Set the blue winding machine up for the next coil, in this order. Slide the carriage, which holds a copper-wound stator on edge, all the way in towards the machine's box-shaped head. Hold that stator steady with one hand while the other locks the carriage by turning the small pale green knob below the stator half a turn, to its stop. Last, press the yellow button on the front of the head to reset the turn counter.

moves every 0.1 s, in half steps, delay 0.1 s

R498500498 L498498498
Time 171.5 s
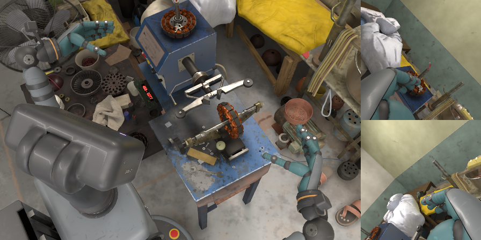C561 R552689333441513579580495560096t515488623i521606624m504606625r487607622l472604602e514721250 L433672415597523492493495400096t515512623i521394624m504394625r487393622l472396602e393716357

Rm500498500
Ri498500500m500481499r500489501l500498501
Ri496500500m500456485r500458494l502476507
Ri495500500m502444462r502436467l506446496
Rm502458456r503448447l507438468
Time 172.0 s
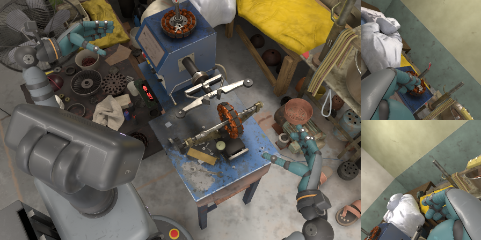C561 R552689333441513579580495560086t515488623i518605624m504573618r487578620l473590608e514721250 L433672415597523492493495400096t515512623i521394624m504394625r487393622l472396602e393716357

Ri498500500m502481468r502475456l504462454
Rl502488462
Rm500499494l500500484
Ri500499500m500500495r500501495l501500494 L501500496r500501500
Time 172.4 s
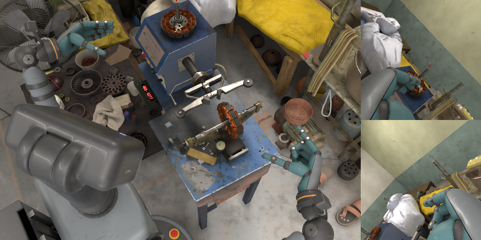C561 R552689333441513579580496560071t515488623i516605624m506543578r490539571l478539563e514721250 L433672415597523492493495400096t515512623i521394624m504394625r487393622l472396602e393716357

R497508497500502498500t500506501i499494501 L514504493503504503500t500494501i500506501m500506500r500506500l500504502
R490524500502506498500t500511501i499489501 L531510488507510506500t500489501i500511501m500512500r500512500l500509504
R479546504503510497500t500512501i500485501 L559518482512518511500t500489501i500512501m500512500r500512500
R466564505501516494500t500513500i500486500 L587526476517524518500t500488500i500512500m500512500r500512500
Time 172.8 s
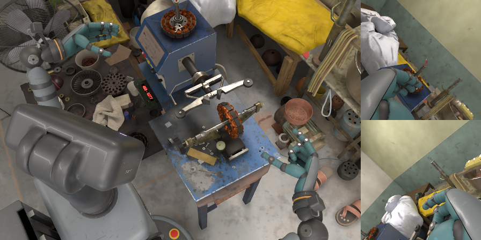C561 R551693334443513581581494558059t515496624i515596625m506543574r490540567l479539559e512723250 L438674413596526488488499401086t515504624i521403626m504402625r487402622l472402605e393717357

R460576506499518494500t500513500i500487500 L604528471520528521500t500495501i500502500m500501500r500506500l501505503
R458578507499516494500t500513500i500488500e426522474 L609528468521528519500t501479500i500510500m500505500r500505500l501506503
R456576507497512493500t500512500i500494500e437514468 L609528468521528519500t500497500i500503500m500504500r500503500l501506503
R454576504493510492500t500505500i500495500e449506462 L609528468520528521500t500490500i500506500m500504500
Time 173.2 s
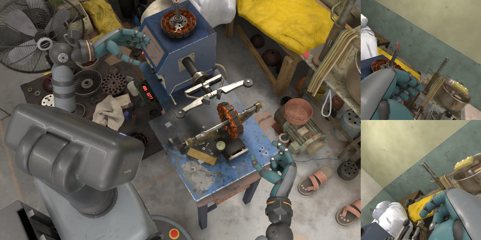C561 R543707336453516587587491548038t515509624i515581625m506543574r490540566l479539559e495729246 L458681408588540475469508405070t515494625i521410626m504408625r488410622l472407608e397718359

R451574508489508494500t500503500e455504472 L609526470520528521500t501476495i500515499m500511499
R453572510485506495500t500498500i500499500e467500474 L609528470521528519500t500504500i500499500m500501500
R454572515481502494500t500507499i501492499m500500499r500501499e482498480 L609530470522530521500
R455572517477496493500t500502500i500499500m500500501e487500495 L609532468524532522500t499518501
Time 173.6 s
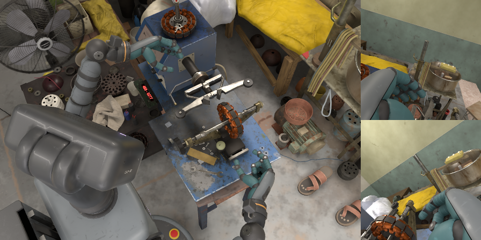C561 R532726339460527588590490543030t515515624i515577625m506543574r490540566l479539559e485730239 L485689400571560463444516418047t516480624i521420626m504416625r488413622l473411609e400714367

R460568522473490492500t500506500i500494500m501500500r500500499e501502506 L603536469524532523500m500499500
R465566529471486492500t500499501i500504501m500500501r500500501e521500515 L594538471526532524500e565468551
R473558531471484492500i500503500e528500524 L577536476524532522500
R482546529473484494500 L556534477521530519500
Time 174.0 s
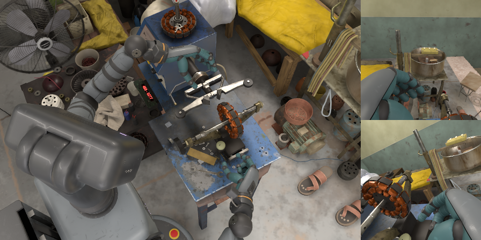C561 R524740343457544579586494550023t515519624i515573625m507543574r490540566l479539559e485730239 L504697394552576460425517436064t515492625i521414626m504413625r488413622l473411609e411706380

R489532524478488495500t500499500 L534528485517522516500
R492520517487490495500e526500520 L518518492512514511500
R496510507493494496500e523498509 L508510493507508506500
Rr500500499
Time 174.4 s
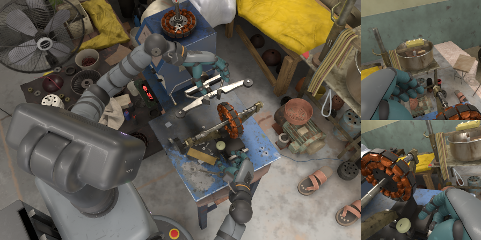C561 R521749349452558565580499560027t515517625i515577625m506543574r490540567l479539559e491730245 L512704391534586462413514453064t515492625i521414626m504414625r488413622l473411609e420703384

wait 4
L499498496
R498498498
hold
hold
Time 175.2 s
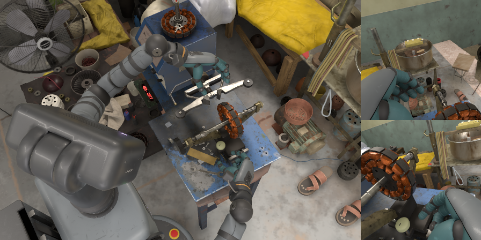C561 R521749349452559565580500560027t515517625i515577625m506543574r490540566l479539559e492730245 L512704391534586463412514454064t515492625i521414626m504414625r488413622l473411609e421703384

R498500498500498502500
R500500498495494503500
R502498498491488504500
R502496500487484505500
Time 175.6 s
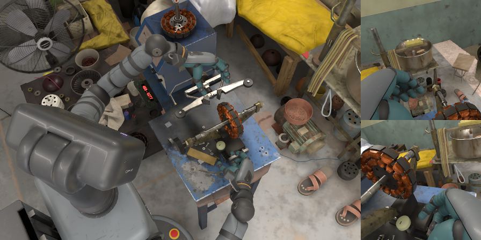C561 R521750349449560562578502563027t515517625i515577625m506543574r490540566l479539559e493730245 L512704391534587463412514454064t515492625i521414626m504414625r488413622l473411609e421703384

R502498502482480508500
R502500502480478508500
R503498503482478508500
R502498500484482507500 L499498496
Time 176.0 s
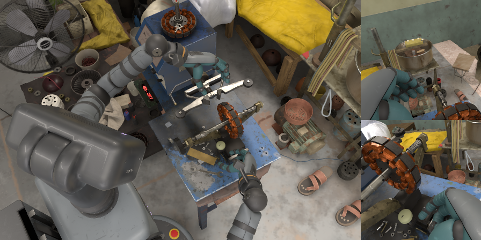C561 R521750349438563547569514571027t515517625i515577625m506543574r490540566l479539559e503727250 L512704391534587463413514454064t515492625i521414626m504414625r488413622l473411609e421703384

R502498500489486506500
R500498498493492503500
R498498498
hold
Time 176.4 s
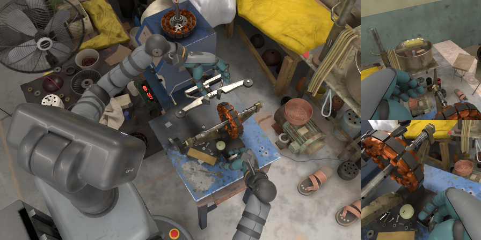C561 R521749349431564534560524577027t515517625i515577625m506543574r490540566l479539559e510724255 L512704391534587463412514454064t515492625i521414626m504414625r488413622l473411609e421703384

hold
hold
Re520488492 L500498498
Re543474479
R500498498e552466476
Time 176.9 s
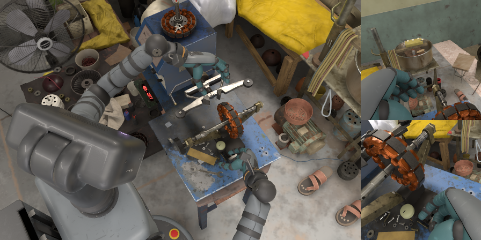C561 R521749349431564534560524576027t515517625i515577625m506543574r490540566l479539559e511723254 L512704391534586463413514454064t515492625i521414626m504414625r488413622l473411609e421703384

Re551462480
Re550460484
Re548458488
Re542458493
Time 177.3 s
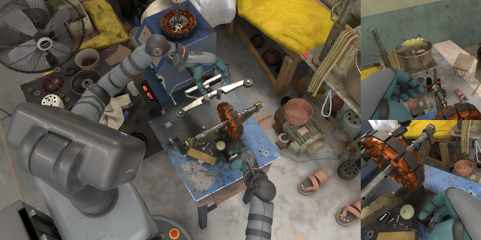C561 R521749349431564534560524576027t515517625i515577625m506543574r490540566l479539559e522715249 L512704391534587463412514454064t515492625i521414626m504414625r488413622l473411609e421703384

Re540456496
Re537454500
Re536454504
Re533454507
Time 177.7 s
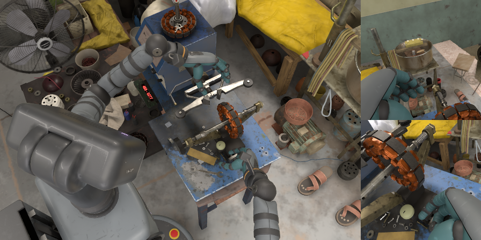C561 R521749349431564534560524576027t515517625i515577625m506543574r490540566l479539559e531705247 L512704391534586463412514454064t515492625i521414626m504414625r488413622l473411609e421703384

Re528454510
Re526454514
Re523456517
Re522452519
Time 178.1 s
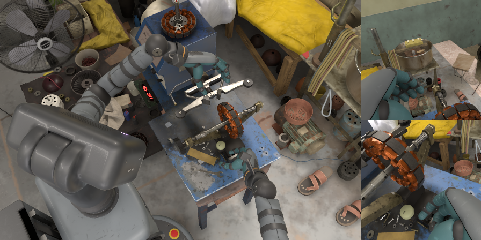C561 R521749349431564534560524576027t515517625i515577625m506543574r490540566l479539559e538695249 L512704391534587463412514454064t515492625i521414626m504414625r488413622l473411609e421703384

Re520454523
Re515458524
Re511460523
Re509462526
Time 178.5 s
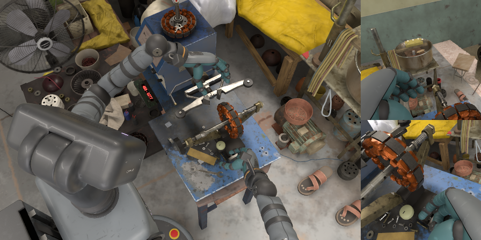C561 R521749349431564534560524576027t515517625i515577625m506543574r490540566l479539559e542685253 L512704391534587463412514454064t515492625i521414626m504414625r488413622l473411609e421703384

R497500497e507466526
Re504476519
Re501488513
Re500492508
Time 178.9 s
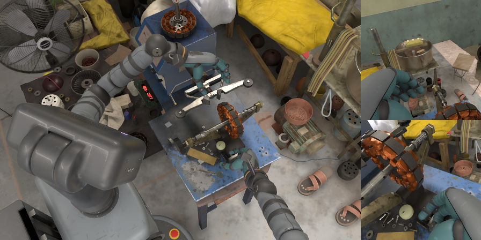C561 R521749349431564534560524576027t515517625i515577625m506543574r490540566l479539559e544677258 L512704391534587463412514454064t515492625i521414626m504414625r488413622l473411609e421703384

hold
hold
hold
R496502501509508498500t500502499i500497500 L500502498t500496500i500503500m500504500r500504500l500503500
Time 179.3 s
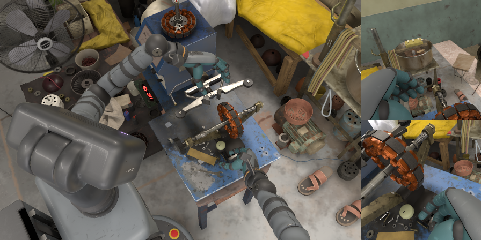C561 R521749349431564534560524576027t515517625i515577625m506543574r490540566l479539559e544675260 L512704391534587463412514454064t515492625i521414626m504414625r488413622l473411609e421703384

R495506505515516495500t500507499i500495500m500500499e499478533 L500504498t500495500i500501500m500501500l500504500
R494508511518522492500t500502500i500499500m500501500e495484544 L500508498t501483499i500508500m500504500
R492512517521524490500t500505500i500496500m500500499e490504545 L502512498t500499500i500502500m500502500
R493518521521524490500t500498500i499500500m500500501e487524542 L504514499t500491499i500506500m500505500r500501500
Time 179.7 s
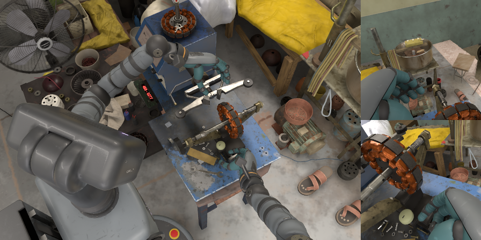C561 R521750351436563544566516573022t515521624i515574625m506543574r490540566l479539559e544672265 L513704391534587463412514454058t515489625i521415626m504416625r488416622l473415609e421703383

R492522527518520492500t500498500 L504514499t499507500i500498500m500501500
R491520531513514495500 L504512499m500499500
R489516532507510497500i500501500 L503512497m500498500
R490510528 L503512497
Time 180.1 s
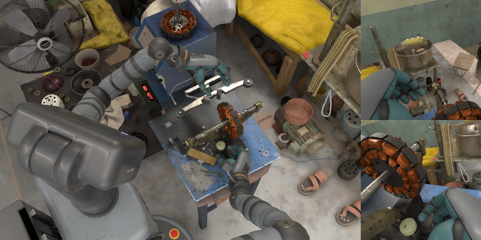C561 R520755358449559563579501562023t515520624i515574625m506543575r490540566l479539559e541678273 L514708391534586463413514454052t515486624i521418626m504418625r488417622l473415609e421704383

R491506523t500503500i500497500 L503512497
R493504515t500505500i500495500 L503514497
R494502507 L503514497
R495500503502500498500t500504500i500495500 L502512498
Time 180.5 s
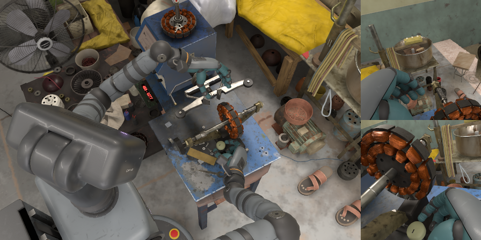C561 R518757364451559565580501560020t515522624i515572625m506543575r490540566l479539559e538681278 L515711391534586463412514454056t515488624i521417626m504417625r488417622l473415609e421706382

Rt500504500i499500500 L502512498
R498498498500500500500i500501500 L503512497
R498498498t500504500i500501500 L503512497
R498500502t500504500 L502512498
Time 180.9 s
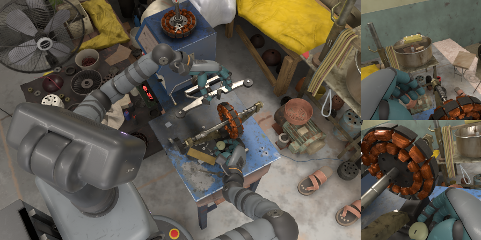C561 R518757364451558565580500560015t515527624i515571625m506543575r490540566l479539559e538681279 L515714391534587463412514454056t515488624i521417626m504417625r488417622l473415609e421707381

R496500507t500504500 L500514498
R491498514t500507498i501492498m500500499 L501514496
R487498522t502522492i503478493m500500497r500500498l500501498 L501514496
R484498527t504536484i506465485r500500497l500500497e489514514 L500514498
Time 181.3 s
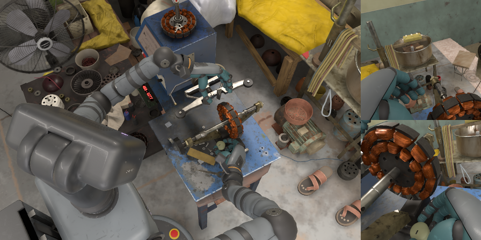C561 R517757366452559565580500560013t515528625i515570625m506543575r490540566l479539559e537682280 L516717391534587463412514454056t515488624i521417626m504417625r488417622l473415609e421708380

R482498529t505542479i507461482m500500497l501500497e490516510 L500514498t500497500i500502500m500503500r500503500l500502500
R482498527i507463482m500500497r500500497l501501498 L500512498t500491500i500508500m500508500r500508500l500508500
R482496527i507463482m500500497r500500497l501501498 L500510498t500488500i500511500m500512500r500512500l500512500
R487498524t505541479m500500497l500500498 L498506498t500489500i500512500m500512500r500512500l500511500
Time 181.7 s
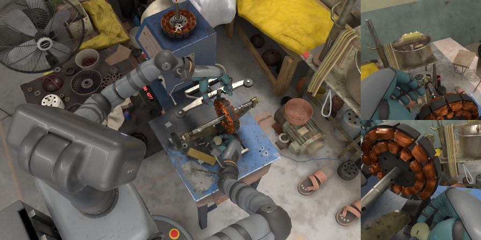C561 R515758370452559565580500560010t516530624i515566624m506543571r490540563l479539556e535684283 L516720391534587463412514454053t515487624i521418626m504419625r488418622l473416609e421709379

R488498520m500500497r500500497l500500498 L499504496t500490500i500513500m500512500r500512500l500511500
R491498512 Lt500491500i500507500m500505500r500505500l500504500
R494498509m500500497r500501497l500501498 Lt501499499i500503499m500501499r500504500l500505500
Lt502483494i499511496m500504497r500503499l500502500
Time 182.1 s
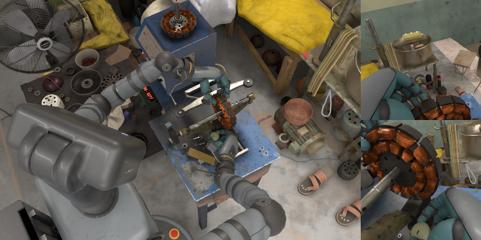C561 R512758375452559565580500560009t515530624i515566624m506543567r490540560l479540554e533684286 L517721391534586463413514453028t515475625i521431626m504432626r488433622l473431609e420710378

Rm500500497r500501498l500501498 L497502497t504468486i499519493m500509496r500505498
Lt505462483i499523492m500511496r501507498
hold
R495498505502502500500m500501499r499501499l500501499 Lt505462483i499526491m501514496l500503500
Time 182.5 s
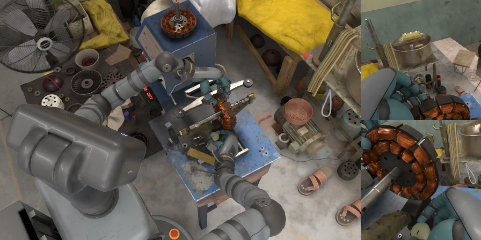C561 R512758375452559565580500560010t515530624i515566624m506543564r490541557l478541551e533684286 L517722391534587463412514454025t515472623i520431625m504432625r487433622l473433609e420710378

R496498501502516500500 Lt504462482
R497500495504532501500
R495500493506548501500r500502499 L496500499t504463483i501525491
R493500492506562501500 Lt504464484i501524492m500513495
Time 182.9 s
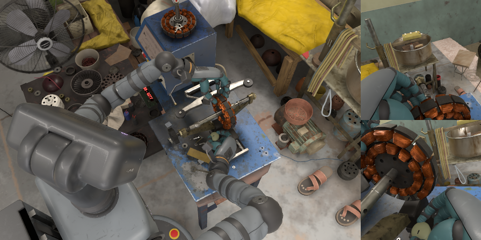C561 R512757375463557573589500546010t514531624i515567625m506544563r490542556l478542551e532685288 L516722391534586463412514454025t515472623i519432626m504432626r488433622l473436609e420710378

R493500492506566501500t506539480i507461481m500501500e455560519 Lt503466485i501523492m500512495
R491500492506566501500t506535483i506464483e445578509 L497498497t503467486
R491502492506566499500t505529488i505470488m500501499e430578514 Lt502468487i499522493r500506498
R491502494506564499500t505527489i504471488e415564525 Lm501511496
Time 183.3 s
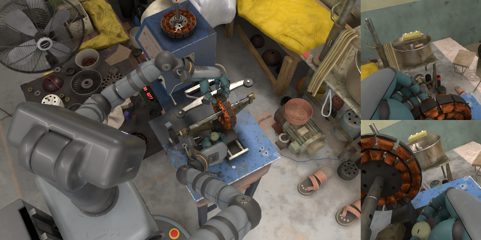C561 R512757375501554584600500499010t514532623i516568625m506545563r490543556l478542551e523697291 L516722392534586463412514454025t516472624i522432626m504432625r488433622l473436609e420710378

R491502492504554499500t505532486i506467486e419546526 Lt502469487i499521493
R491502492504540499500t504526490i505473490e432530520 L499498496
R495500493502524498500t501509498i501490498e459518512
Rt500499500i499500500
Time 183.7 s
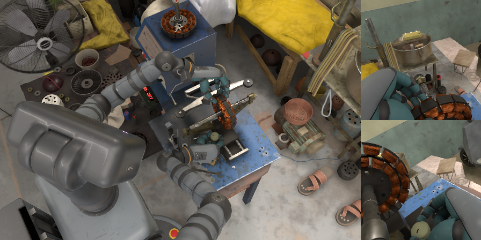C561 R512758375531551580593500464011t515531624i517568625m506546562r490543556l478542551e507707296 L516722392534586463412514454025t516472624i521432626m505432626r487434621l473436609e420709378

R500500492500500500500i498501500 Lt501470488m500511496r501504499
R502500492500492500500t499499499i498501499
R506498493500476500500t499499499i499502499e542482486
R509498496498458502500t499494500i500505500m500499502r500499501l500499501e568466480
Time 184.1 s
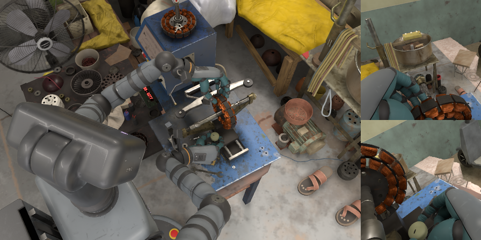C561 R512758373529551581594500466015t515528624i514570625m506546562r490543556l478542551e506708296 L516722391534587463413514454025t516472624i521432626m504432626r488434621l473436609e420710378

R511498498494438501500t500492500i501506500m500499506r500499502e588446470
R513496499494422501500t500492500i501503500r500498506l501498505e594434461
R513496499494416499500t500497500i500499500m500500506r500499504l501499504
R510496500492416498500t501503501m500499508r500498508l501498507
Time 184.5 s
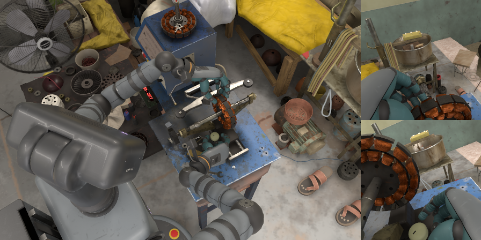C561 R513758374494554584600500507025t515520624i515576625m506544567r490542558l478541552e524697289 L516722391534587463413514454025t516472624i521432626m504432626r488434621l473436609e420709378

R506496501492430498500t501505501i500496501m500499506
R506498501495448497500i500496500
R504500499498470498500t500505500i500495500
Rt500505500i500494500
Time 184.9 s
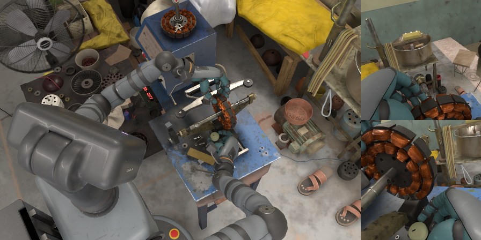C561 R513758374453559566581500558018t515524625i515571626m506543574r490540566l479539559e534687283 L516722392534587463413514454025t516472624i521432626m504432626r488434621l473436609e420709378

R498498498500502500500t500505500i500495500
R497498497500506500500t500502500i500497500
R494498499502516500500t501516495i502484495m500500499r500500499l500501499
R492498498503530503500t503531487i505469487m500500497r500500497l501501498 Lt500470489i499520494
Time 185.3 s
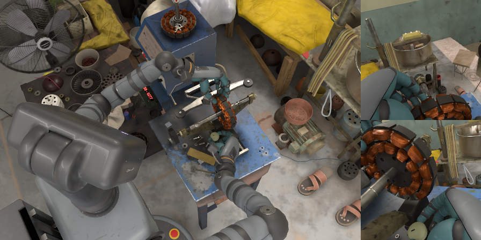C561 R513758373453559566581500558014t515527625i515569626m506543574r490540566l479539559e534687282 L516722391534587463413514454025t516472624i521432626m504432626r488434621l473436609e420709378

R490498498505548503500t506542479i508459478l501500497
R490498498506560501500m500500497r500500497l501500497
R490498498506564499500t507539481i505458478m500500497r500500497
R490500498506566499500i507458478m500500497r500500497l500500498
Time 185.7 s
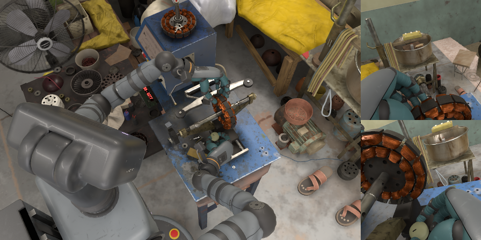C561 R512757374481555581597500523010t513531623i516568625m506543570r490540562l479539556e529692286 L516722391534587463413514454025t515472624i521431626m504432626r488434621l473436609e420709378

R490500500506566499500m500500497r500500497l500500498
R490500500506564499500e413558533
R492502500506556499500t509538481m500500497r500501497l500501498e417550525 Lt500471489
R494502499504542499500e430534522
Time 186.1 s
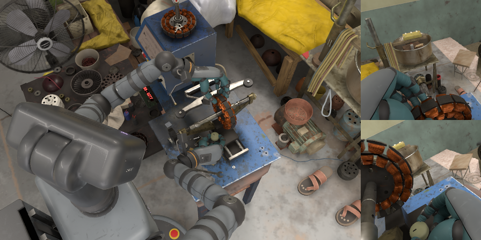C561 R512757374520552583597500476010t513531623i515568625m506543567r490540559l479539554e514704294 L516722392534586463413514454025t515472624i521432626m504432626r488434621l473436609e420709378

R497500497502524498500m500500497l500501498
hold
Rm500501498r500501499l500501499
hold
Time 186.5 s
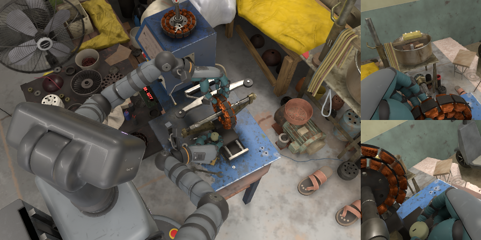C561 R511758374533551580593500462010t514531623i515568625m507544564r490541557l478541552e505708297 L516722392534586463413514454025t515472624i521432626m504432626r488434621l473436609e420709378

Rt507530488i506466486
Rt502511497i501488497
Rt500499500i500501500m500499501r500499501l500499500 Lt499472489
R501500496500500500500i501502500
R501500494500494502500t500499500
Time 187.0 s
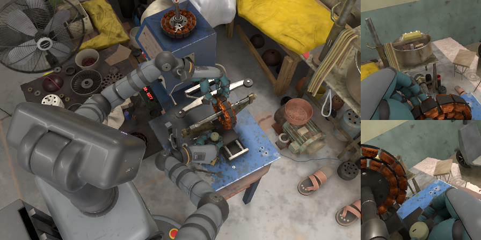C561 R512757374533550580593499462012t513529624i515569626m507544563r490541557l478541551e505708296 L516722391534587463413514454025t515472624i521432626m504432626r488434621l473436609e420709378

R505498495498476502500t500499500i500502500
R509498496498458500500t500494500i500505500m500500502r500500501l501500501e568468478
R513498497496438499500t501492500m500500506r500500503l500500503e588446472
R513498499494422501500t501492500i500502500m500500506r500499504l500499503e594432461
